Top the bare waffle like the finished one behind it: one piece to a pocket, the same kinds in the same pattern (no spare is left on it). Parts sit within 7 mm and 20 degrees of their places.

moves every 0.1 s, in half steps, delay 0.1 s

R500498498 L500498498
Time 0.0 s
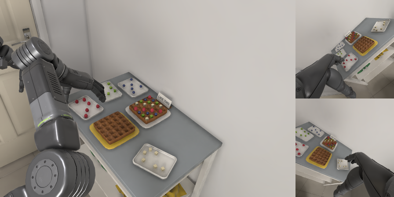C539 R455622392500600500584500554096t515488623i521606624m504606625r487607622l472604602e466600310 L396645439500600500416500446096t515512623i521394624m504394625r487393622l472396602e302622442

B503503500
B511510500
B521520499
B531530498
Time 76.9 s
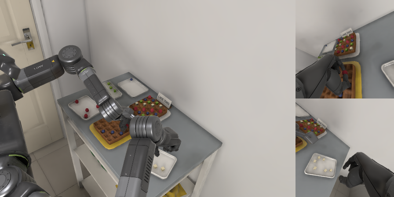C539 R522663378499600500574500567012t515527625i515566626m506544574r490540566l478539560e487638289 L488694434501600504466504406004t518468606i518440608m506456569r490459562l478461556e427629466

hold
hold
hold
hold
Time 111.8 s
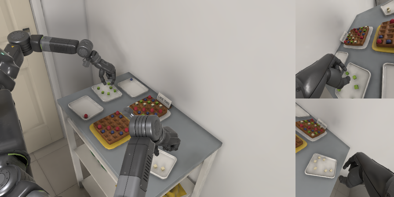C539 R522663379499600500574500567012t515527625i515566626m506544574r490540566l478539560e487638289 L458686505500600501400500496009t516470624i516436625m506456574r490460566l479461560e355634506

L498512500i499500500e502494498
Re500498500 L498512498e500498500
L498510498e502500500
L498508498e500500500
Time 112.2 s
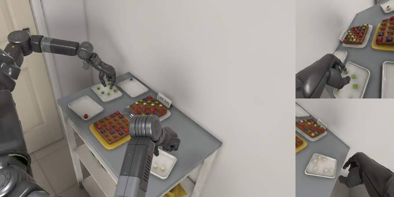C539 R522664379499600500574501567012t515527625i515566626m506544574r490540566l478539560e487639289 L458689505500600501400500496009t516470624i515436625m506456574r490460566l479461560e356634506

L498512498e500508502
L500510498e502510502
L498512500e500502500
L498512500e500500500
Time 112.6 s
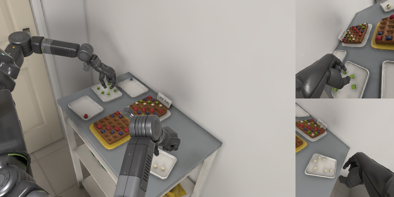C539 R522663379500600500574500567012t515527625i515566626m506544574r490540566l478539560e487638288 L458692505500600501400500496009t516470624i515436625m506456574r490460566l479461560e356635506

L498510498
L498512498
L498512498
L498510500
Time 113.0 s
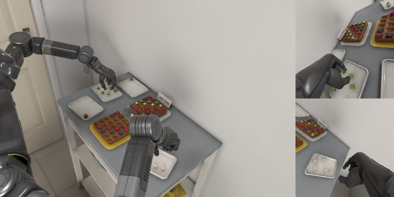C539 R522663379500600500574500567012t515527625i515566626m506544574r490540566l478539560e487638288 L457695505500600501400500496009t516470624i515436625m506456574r490460566l479461560e356636506

L498506500
L498504500
hold
hold
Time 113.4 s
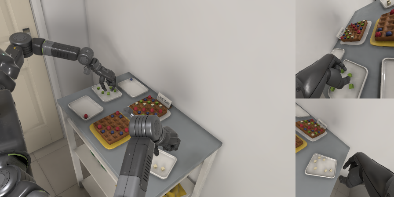C539 R522663379500600500574500567012t515527625i515566626m506544574r490540566l478539560e487638288 L457696505500600501400500496009t516470624i515436625m506456574r490460566l479461560e356637507

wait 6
L498510496500498500500
L496520494
L496520496500498500500
L498512500
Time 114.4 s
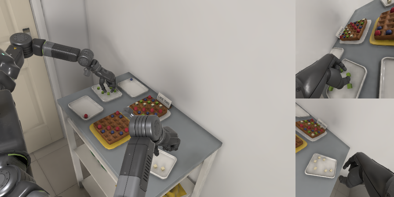C539 R522663379500600500574500567012t515527625i515566626m506544574r490540566l478539560e487638288 L457699505500600501400500495009t516470624i515436625m506456574r490460566l479461560e356637507

L498506498
hold
hold
L500498500
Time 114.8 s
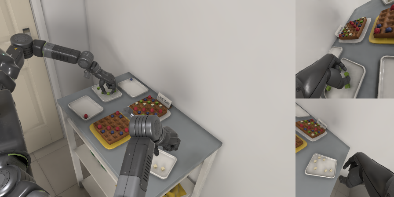C539 R522663379500600500574500567012t515527625i515566626m506544574r490540566l478539560e487638289 L457701505500600501400500495009t516470624i515436625m506456574r490460566l479461560e356638507

Lt499498500i500502500
Lt499496500i500504500
L498498498
Lt500496500i500504500
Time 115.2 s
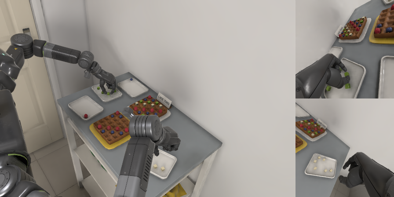C539 R522663379500600500574500567012t515527625i515566626m506544574r490540566l478539560e487638288 L457701505500600501400500495007t515468624i515438625m506456574r490460566l479461560e356638507

Lt500497500i500504500
L498498500t500499500i500503500
Lt501497499i501503499m500500499r500500499l500500499
Lm500500497r500500497l500500497
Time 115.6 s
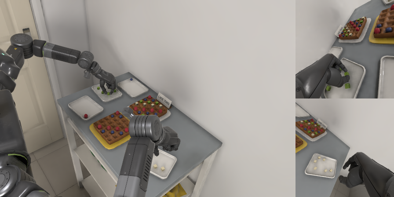C539 R522663379500600500574500567012t515527625i515566626m506544574r490540566l478539560e487638288 L457701505500600501400500495003t515466624i516441626m506456574r490460566l479461560e356638507

Lt501495499i501504499
L498492498t500495499m500500497r500500497l501500497
L500482496500498500500m500500497r500499498l501499498
L503462488500494500500i500505499m500500497r500499498
L511446473500488500500
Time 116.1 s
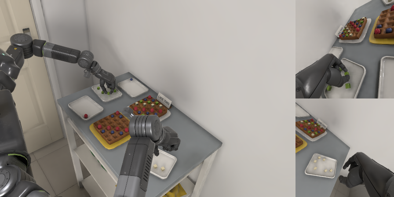C539 R522663379499600500574500567012t515527625i515566626m506544574r490540566l478539560e487638289 L457700505500600501400500494002t515465624i516441626m506456570r490460562l479461556e356638507

L525438447500478500500
L538444420500472500500e551452489
L545462405500468500500e573450484
L547482399500468500500e585456479
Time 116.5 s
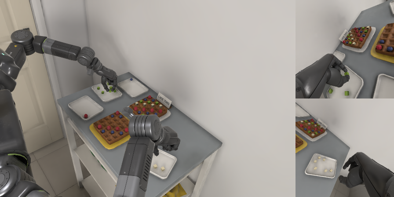C539 R521663379500600500574500567012t515527625i515566626m506544574r490540566l478539560e487638288 L462689495500600500402500480002t515465624i516441626m506456569r490459561l479460555e361631505

L545494401500468500500
L545498401500468500500
L547498399500468500500
L547502401500468500500e609474446
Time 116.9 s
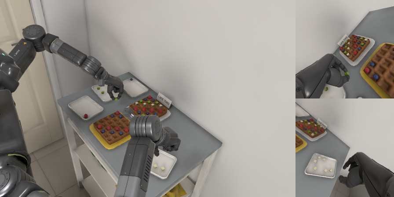C539 R522663379499600500574500567012t515527625i515566626m506544574r490540566l478539560e487638289 L472687474500600501409500458002t515465624i516441626m506456569r490459561l479460555e381623500

L545510403500468498500e607480438
L541516410500468498500e603490432
L529516436498474498500e575500446
L516512463498480500500
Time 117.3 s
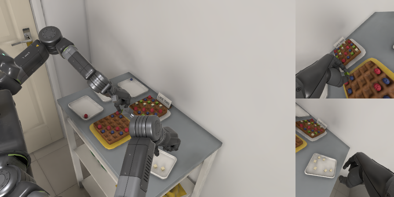C539 R522663379500600500574500567012t515527625i515566626m506544574r490540566l478539560e487638288 L482689454500600501421501439002t515465624i516441626m506456569r490459561l479460555e403619488

L503506488
hold
hold
hold
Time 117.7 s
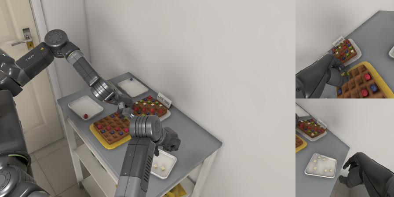C539 R522663379499600500574500567012t515527625i515566626m506544574r490540566l478539560e487638289 L485691449500600501427500432001t515465624i516441626m506456569r490459561l479460555e409620483

hold
L498498500
hold
hold
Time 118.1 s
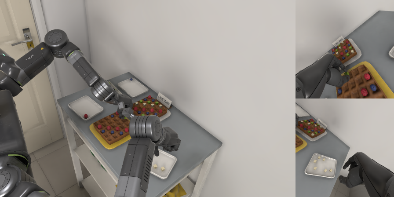C539 R522663379499600500574500567012t515527625i515566626m506544574r490540566l478539560e487638289 L485691449500600500427500432001t515465624i516441626m506456569r490459561l479460555e409620483

hold
hold
L496498502
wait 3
L496506502500496500500
L496514504500494500500
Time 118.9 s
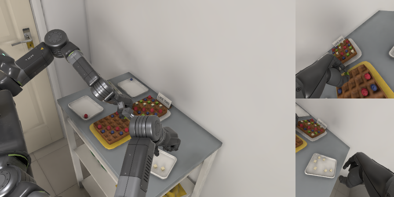C539 R522663379499600500574500567012t515527625i515566626m506544574r490540566l478539560e487638289 L484691449500600500427500432001t515465624i516441626m506456569r490459561l479460555e409620483

L496516502
L498512500500498498500
L498508500
L496502500500500500500
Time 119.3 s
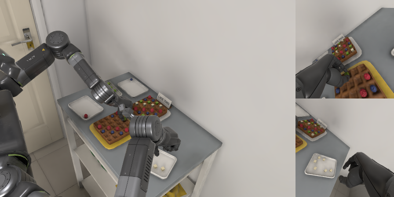C539 R522663379499600500574500567012t515527625i515566626m506544574r490540566l478539560e487638289 L484694450500600500429500430001t515465624i516441626m506456569r490459561l479460555e410622483

hold
hold
L498498500t501497500i501503499
L498500500t500499500i500501500
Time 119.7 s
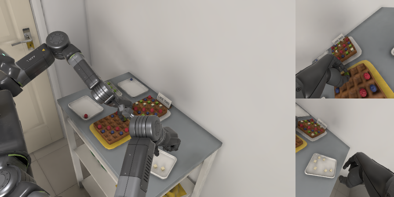C539 R522663379499600500574500567012t515527625i515566626m506544574r490540566l478539560e487638289 L484694450500600500429500430002t515465624i516441626m506456569r490459561l479460555e410622483

Lt500501500i500499500
L498498500i500499500
L498492500t500502500i500498500
L496488502t500502500i499497500
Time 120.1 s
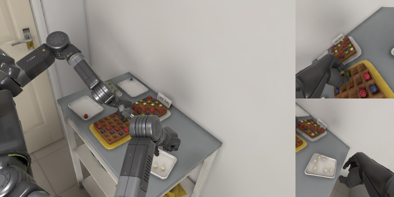C539 R522663379499600500574500567012t515527625i515566626m506544574r490540566l478539560e487638289 L484695449500600500429500430004t515467625i516440626m506456569r490459561l479460555e410622483

L491480511500496500500t500505500i499494500m500500501r500500501l500500501
L483478523500490500500t500504500m500500502r500500502l500500502
L469482550500484500500m500501504
L454492575500480500500r500500502l500500502e450492535
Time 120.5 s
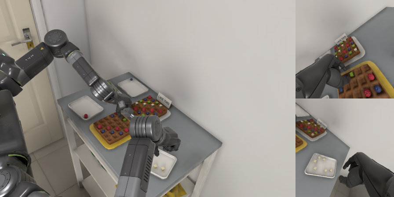C539 R522663379499600500574500567012t515527625i515566626m506544574r490540566l478539560e487638289 L482691453500600500432500427011t515471625i515435626m506456570r490459563l479460557e408621484

L445496589500478500500m500500502r500500502e440494539
L443496591500476500500i500500499m500500502e434500542
L443498591500478500500r500500502l500501501e432504540
L443498593500478500500m500500501e432508536
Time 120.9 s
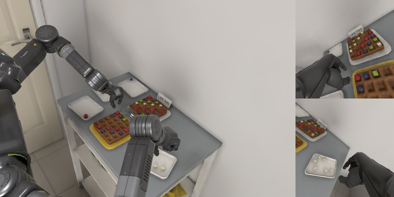C539 R522663379499600500574500567012t515527625i515566626m506544574r490540566l478539560e487638288 L473690469500600500443500418011t515472625i515434626m506457573r490459565l479460558e396620492

L443496591502478500500e432508532
L441500593502476500500l500500501e431514530
L443502591500478500500e435512523
L443506591500478500500e435514521
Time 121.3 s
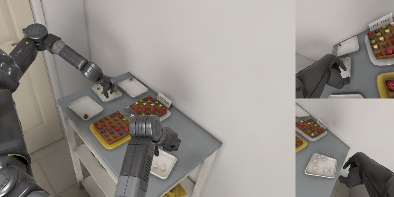C539 R522663379499600500574500567012t515527625i515566626m506544574r490540566l478539560e487638288 L459691490500600500459500409011t515472625i515434625m506457574r490459566l478461559e381622499

L448518583500478500500e449520517
L458528568500480500500
L474526541502486500500
L487514519502492500500
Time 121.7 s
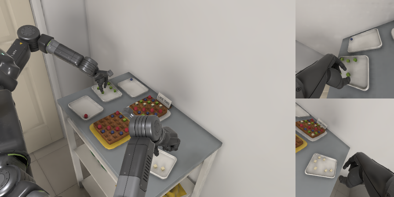C539 R522663379499600500574500567012t515527625i515566626m506544574r490540566l478539560e487638288 L450695507500600500473500404011t515472625i515434625m506457574r490459566l478461560e370626503

L496504502
L498500498
L498498498
hold
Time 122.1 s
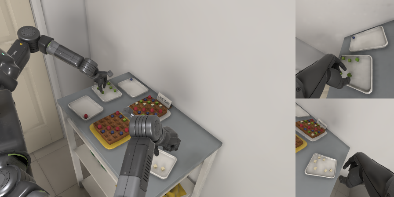C539 R522663379500600500574500567012t515527625i515566626m506544574r490540566l478539560e487638288 L449697508500600501475501403011t515472625i515434625m506457574r490459566l478461560e369627504

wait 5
L500498498
hold
hold
hold
L498510498
